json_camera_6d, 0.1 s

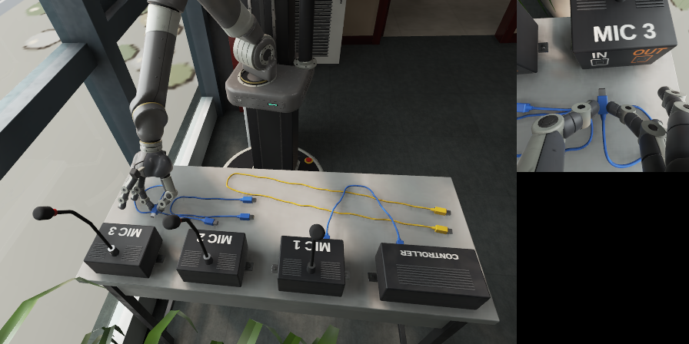R -310 98 987, -6 92 38, -96 -15 23, 10, tips 0 -18 175, 30 94 177, 0 16 177, -30 94 177. Base. Camera 831, -8 -66 -74
{"arm": {"position": [-0.310, 0.098, 0.987], "rotation": [-0.266, 0.353, -0.897, -0.962, -0.151, 0.226], "gripper": 0.010, "thumb": [0.000, -0.018, 0.175], "index": [0.030, 0.094, 0.177], "middle": [0.000, 0.016, 0.177], "ring": [-0.030, 0.094, 0.177]}, "base": [0.000, 0.000, 0.000]}

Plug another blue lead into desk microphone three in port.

{"arm": {"position": [-0.313, 0.106, 0.985], "rotation": [-0.285, 0.338, -0.897, -0.957, -0.143, 0.251], "gripper": 0.000, "thumb": [0.000, 0.009, 0.161], "index": [0.030, 0.094, 0.177], "middle": [0.000, -0.026, 0.152], "ring": [-0.030, 0.094, 0.177]}, "base": [0.000, 0.000, 0.000]}
